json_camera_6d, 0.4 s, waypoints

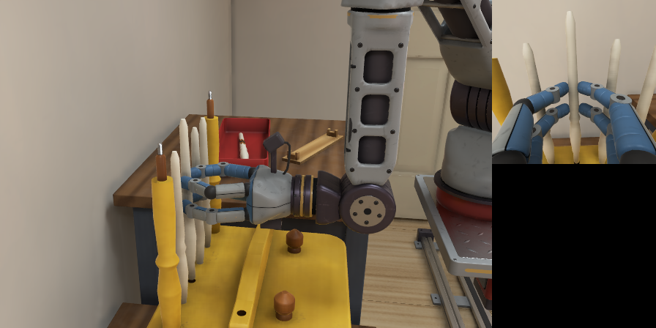R -81 38 744, -99 -4 15, 15 -34 93, 10, tips 18 -14 145, 18 12 145, -18 14 145, -18 -14 145. Base. Camera 1191, 0 -93 -36
{"arm": {"position": [-0.081, 0.038, 0.744], "rotation": [-0.014, -0.938, -0.346, 0.154, -0.344, 0.926], "gripper": 0.010, "thumb": [0.018, -0.014, 0.145], "index": [0.018, 0.012, 0.145], "middle": [-0.018, 0.014, 0.145], "ring": [-0.018, -0.014, 0.145]}, "base": [0.000, 0.000, 0.000]}

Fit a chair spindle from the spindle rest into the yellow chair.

{"arm": {"position": [-0.081, 0.046, 0.747], "rotation": [-0.014, -0.938, -0.347, 0.154, -0.345, 0.926], "gripper": 0.000, "thumb": [0.018, -0.003, 0.140], "index": [0.018, -0.004, 0.138], "middle": [-0.018, -0.003, 0.138], "ring": [-0.018, 0.003, 0.138]}, "base": [0.000, 0.000, 0.000]}
